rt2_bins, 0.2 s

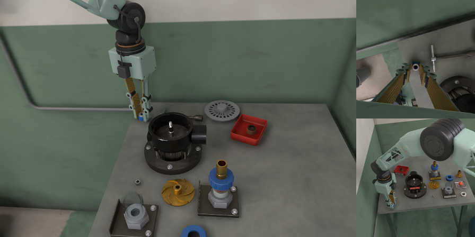R 702 761 828, 0 0 -100, 91 -41 0, 27. Camera 941 -37 1426, -11 78 -61, 99 9 -6

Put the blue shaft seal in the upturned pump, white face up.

0 128 128 132 128 128 128 254
